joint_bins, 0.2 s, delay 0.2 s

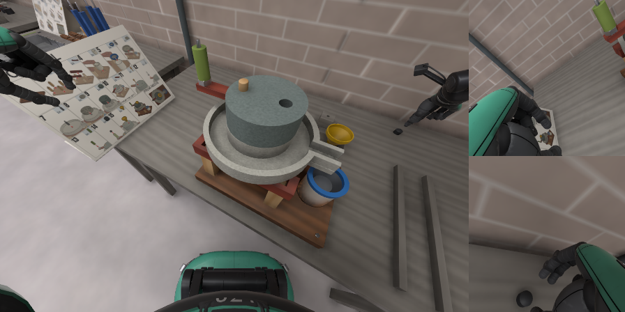R joints 76 58 -54 46 44 -62 49, 613 -656 68, 0 0 -100, 52 -86 -1, 38, tips 15 20 124, 24 73 126, 7 74 126, -10 40 66, -21 39 60. L joints 18 58 35 129 82 -88 1, 448 329 295, 23 -11 -97, -88 41 -26, 13, tips 15 -27 124, 15 -68 125, 7 -43 74, -10 -40 66, -22 -39 59. Torso joints 161. Base. Head 0 42. Camera 182 0 469, 56 0 -83, 0 -100 0

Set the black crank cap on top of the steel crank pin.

128 127 128 127 128 128 128 102 128 128 128 128 128 128 128 128 128 128 128 128 128 128 128 128 128 128 128 128 128 128 36 128 128 128 128 128 128 128 128 128 128 128 128 128 128 128 128 128 128 128 128 128
